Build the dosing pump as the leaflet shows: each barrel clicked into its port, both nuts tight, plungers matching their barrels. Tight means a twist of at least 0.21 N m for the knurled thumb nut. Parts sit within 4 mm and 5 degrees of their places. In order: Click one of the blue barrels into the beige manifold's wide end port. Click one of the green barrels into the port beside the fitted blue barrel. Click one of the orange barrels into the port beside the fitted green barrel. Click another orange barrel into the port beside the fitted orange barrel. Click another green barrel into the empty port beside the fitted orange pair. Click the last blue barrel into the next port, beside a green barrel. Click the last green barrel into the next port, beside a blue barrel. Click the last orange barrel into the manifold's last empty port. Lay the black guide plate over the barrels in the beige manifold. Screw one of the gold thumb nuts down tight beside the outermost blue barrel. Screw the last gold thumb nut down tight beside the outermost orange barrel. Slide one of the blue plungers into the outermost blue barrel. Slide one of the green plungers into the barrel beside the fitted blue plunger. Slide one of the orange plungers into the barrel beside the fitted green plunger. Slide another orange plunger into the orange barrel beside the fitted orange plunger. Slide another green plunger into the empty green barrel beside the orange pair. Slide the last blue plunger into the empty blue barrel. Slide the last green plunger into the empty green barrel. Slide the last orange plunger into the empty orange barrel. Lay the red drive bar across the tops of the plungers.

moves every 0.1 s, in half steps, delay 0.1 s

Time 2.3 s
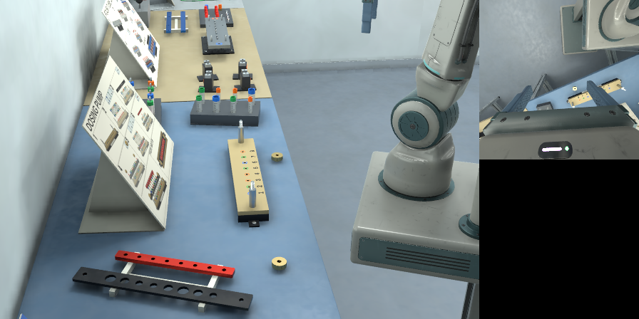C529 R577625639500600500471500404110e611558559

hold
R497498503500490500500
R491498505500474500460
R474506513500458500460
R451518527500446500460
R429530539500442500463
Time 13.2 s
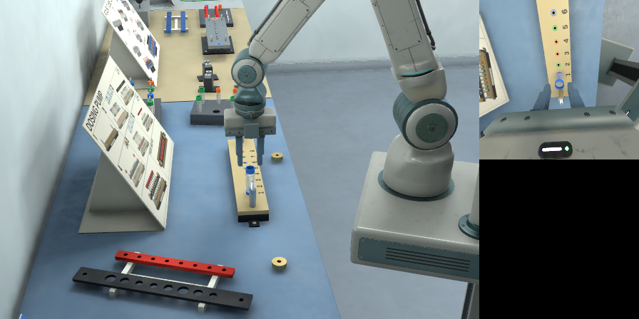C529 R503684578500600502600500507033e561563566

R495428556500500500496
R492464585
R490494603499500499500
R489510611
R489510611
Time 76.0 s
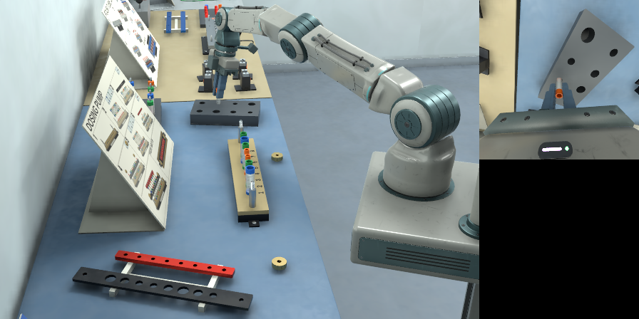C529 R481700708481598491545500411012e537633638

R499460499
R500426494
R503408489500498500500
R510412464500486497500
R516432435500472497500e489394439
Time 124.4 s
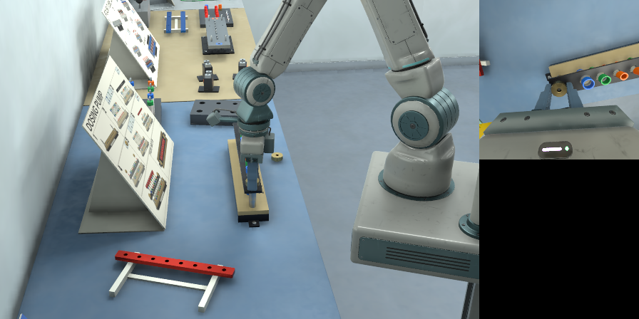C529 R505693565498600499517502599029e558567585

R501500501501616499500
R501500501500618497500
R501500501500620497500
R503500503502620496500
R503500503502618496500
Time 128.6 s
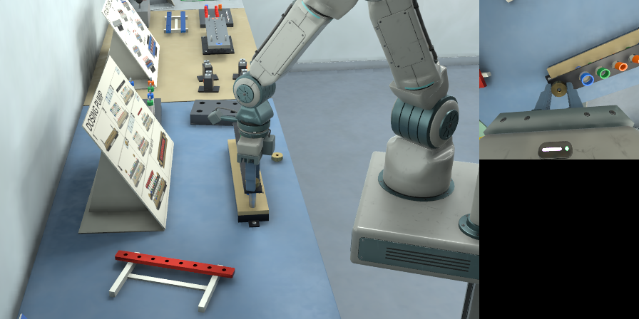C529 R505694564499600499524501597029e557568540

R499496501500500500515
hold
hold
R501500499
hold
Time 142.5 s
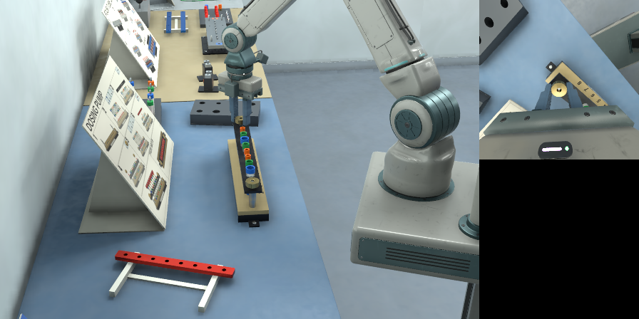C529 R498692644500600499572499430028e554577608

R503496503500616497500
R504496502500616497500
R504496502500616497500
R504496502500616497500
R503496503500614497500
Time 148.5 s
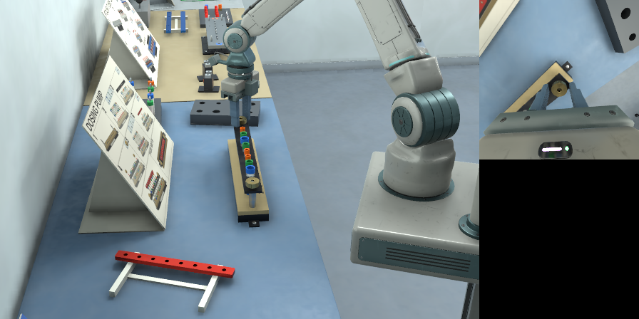C529 R498691645500600499556501583040e564581620

R500500500500550500500
R500500500501580499500
R500500500501604499500
R500500500500614497500
R500500500500616497500
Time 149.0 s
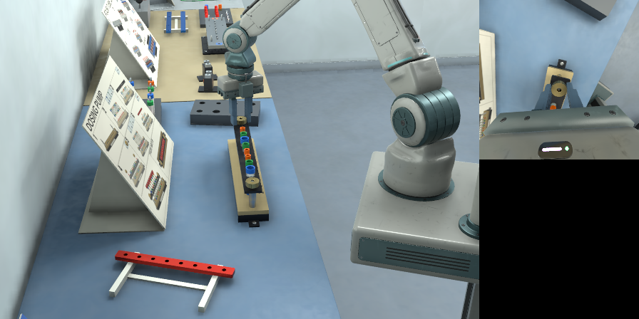C529 R498692644500600499595501530029e560579616

R503498500502616496500
R503498500503616497500
R503498500502614496500
R503498500500614497500
R501498499500616497500
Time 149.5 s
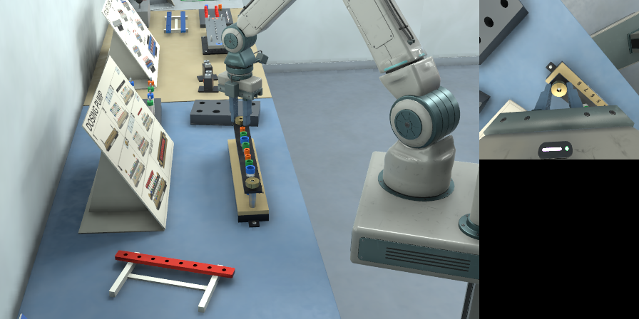C529 R498692644501600499572499431029e554577608

R501498499500616497500
R501498499500616497500
R501496499500616497500
R501496499500614497500
R501496499501614499500
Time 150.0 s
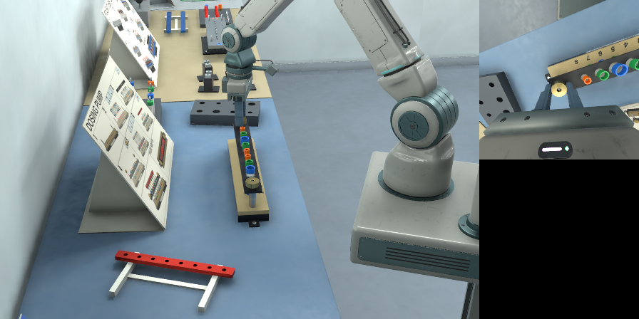C529 R498692644501600498473498404029e548577601

R501496499501616499500
R501496499501616499500
R501496499500614500500
R501494499500614500500
R501494499501616499500
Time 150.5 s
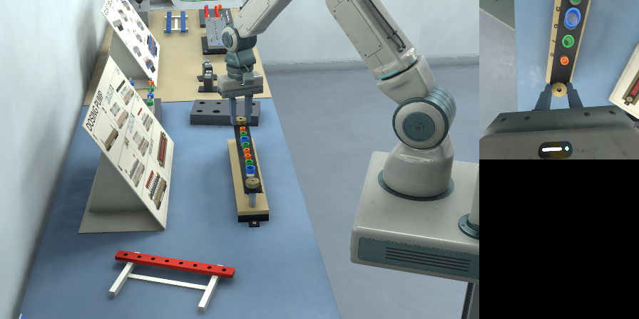C529 R498692644500600498402499478029e542578594

R500494500501616499500
R500494500500616500500
R500494500500614500500
R500494500503614500500
R500494500503616500500
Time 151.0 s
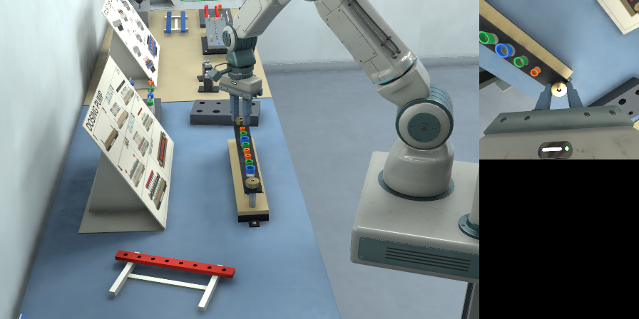C529 R498692644499600497434502575029e536581586

R500494500501616499500
R500494500501614499500
R500492500503614500500
R500492500503612500500
R500492500503592500500
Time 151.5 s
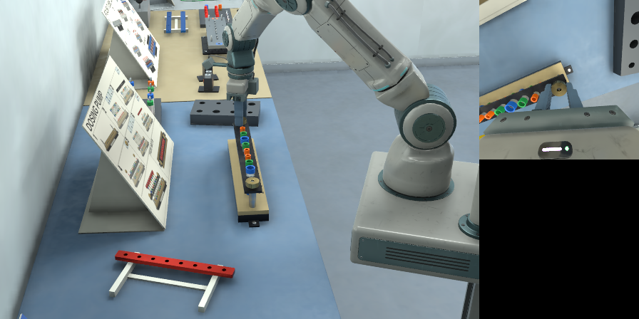C529 R498693644500600498535502594029e528585578

R500492500501566501500
R500492500501536501500
hold
hold
R500492500500476500511
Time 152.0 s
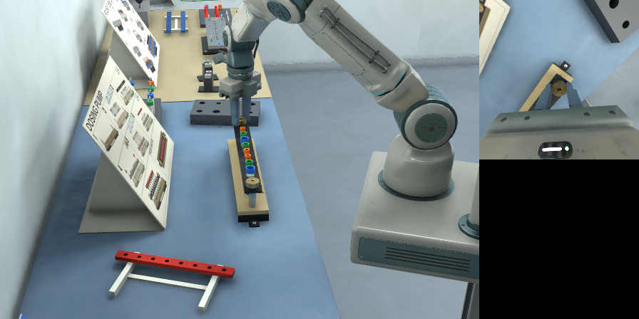C529 R498693644500600499570501572029e525588574

R500492500500448500500
R501496499500418500500
R503502500499396499500
R501502501499386499500
R500502500500386500500
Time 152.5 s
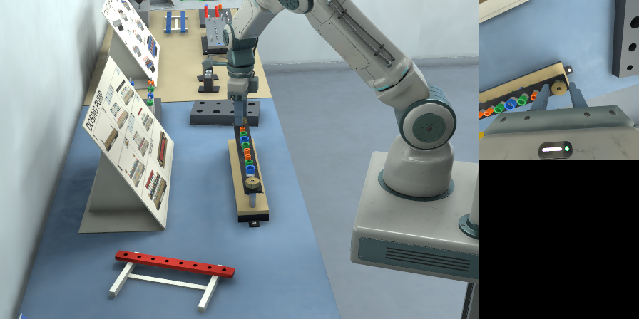C529 R498692644500600498510502599040e529585578

R499502499500386500500
R500502500497384500500
R500500500497384500500
R500500500499386501500
R501500499499386501500
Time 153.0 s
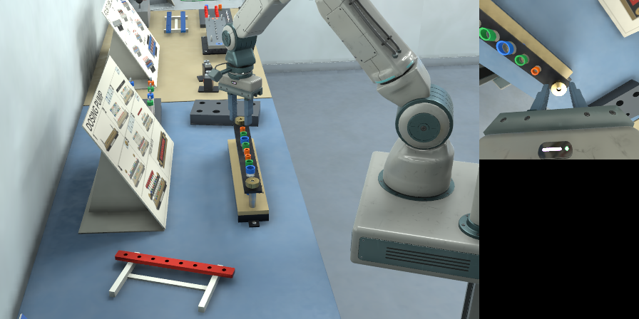C529 R498692644500600498417501556040e536580587

R501500499500384500500
R500500500500384500500
R500500500499386501500
R500502500497386500500
R500502500499384499500
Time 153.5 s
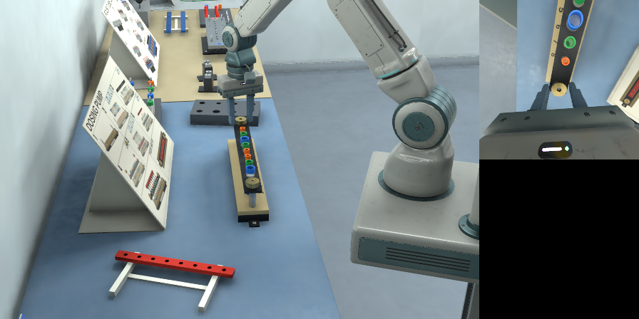C529 R498692644500600498411499454040e543578595

R500500500500384500500
R500500500499386501500e519498520
R503500500499386501500
R500500500499384501500
R500500500499384501500
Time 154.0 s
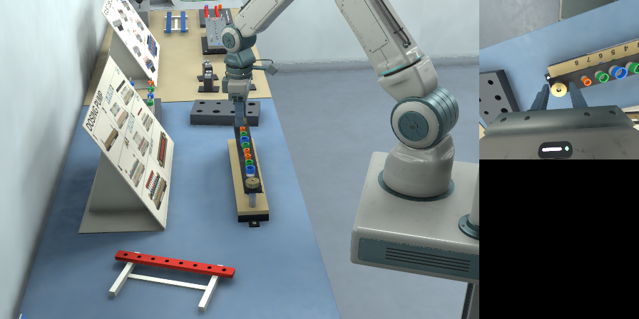C529 R498692644501600498498498400040e548577601

R500502500499386501500
R500502500499386501500
R503500500499384501500
R500500500499384501500
R500500500499386501500
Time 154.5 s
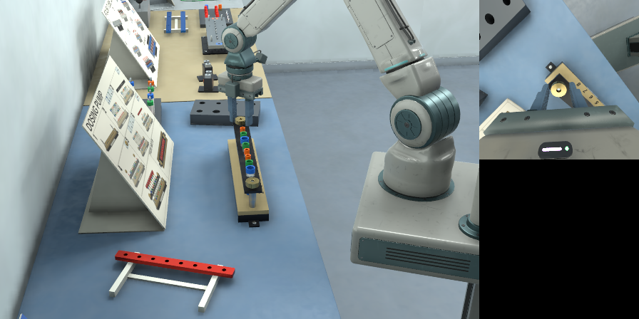C529 R498692644501600499587498451040e555578609

R500500500500386503500
R500500500500384503500
R500500500499384501500
R499502501499390501500
R500502500499410501500
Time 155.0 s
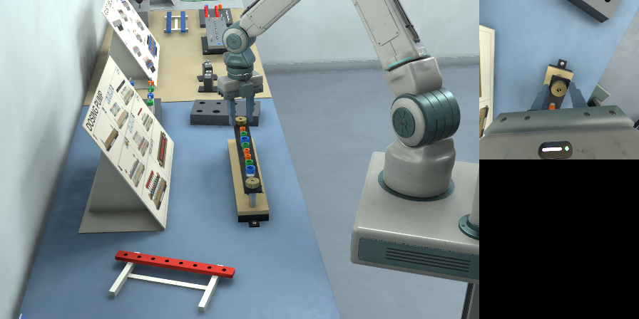C529 R498692645500600499585500553040e561580616

R500500500499434501500
R500500500499464501500
R500500500500492500480
R499500499500522500500
R500500500501550499500
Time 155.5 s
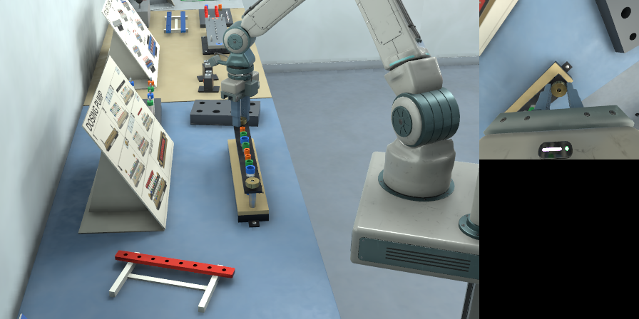C529 R498692645500600499559501581029e564582621

R500500500501582499500
R500498500501604499500
R500498500501614499500
R501498499501616499500
R501498499503616497500
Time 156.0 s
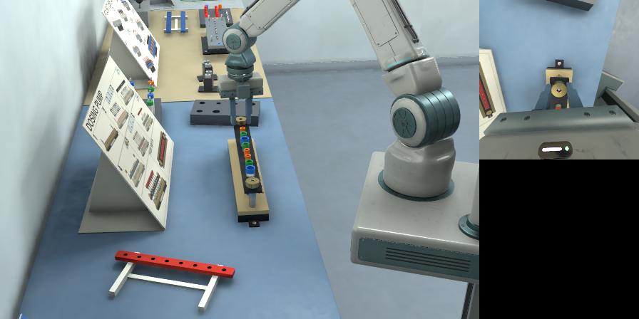C529 R498692645500600499600500509029e560579615

R501498499502614496500
R501498499500614497500
R501498499500616497500
R501498499500616497500
R501496499500616497500
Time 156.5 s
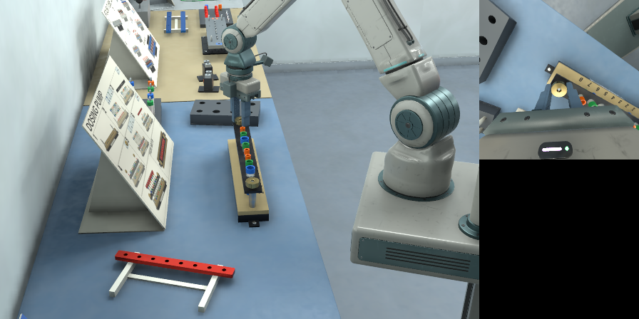C529 R498692644501600499555499416029e553578607

R501496499500614497500
R501496499501614499500
R501496499501616499500
R500496500500616500500
R500496500500616500500
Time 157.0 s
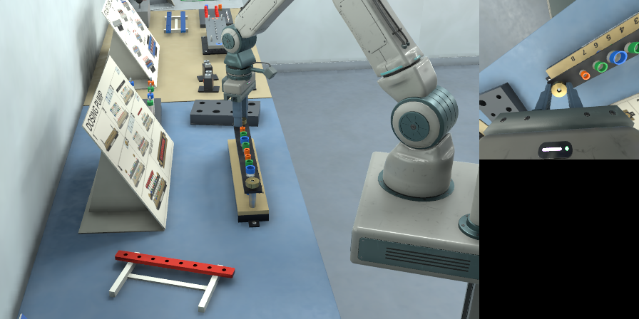C529 R498692644501600498453499412029e547578600

R500496500501614499500
R500494500501614499500
R500494500501616499500
R500494500501616499500
R500494500501616499500
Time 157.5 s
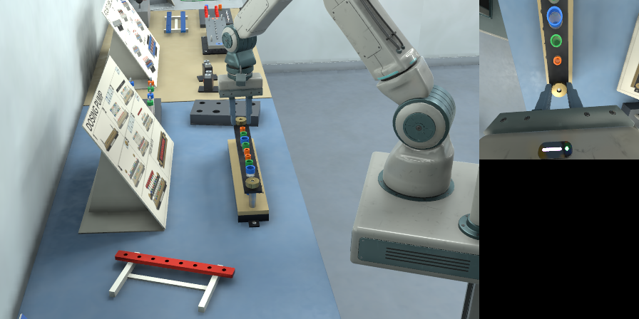C529 R498693644500600497400500500029e541579593

R500494500501614499500
R500492500503614500500
R500492500503616500500
R500492500501616499500e470514462
R500492500501614499500e470516462
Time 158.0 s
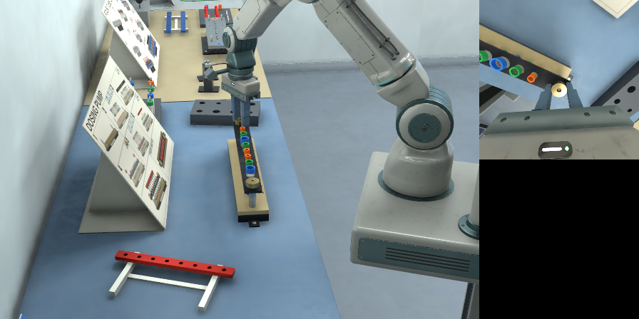C529 R498693644499600498452502588029e535581585

R500490500503614500500e471516464
R500490500503616500500e474518464
R500490500503612500500e474520467
R500490500501592501500e480518472
R500490500501566501500
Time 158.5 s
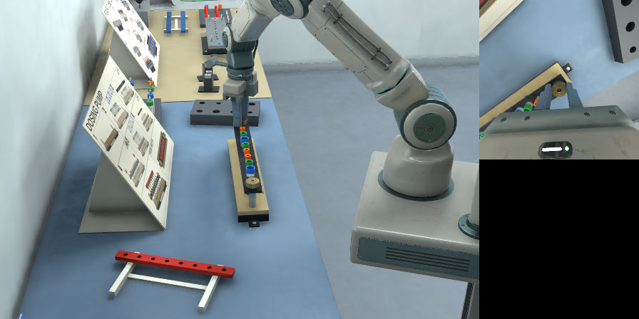C529 R498693644500600499552501586029e527587576

R500490500503534500500
R500490500501512499500
R500490500500502500500
hold
R500490500501494501511
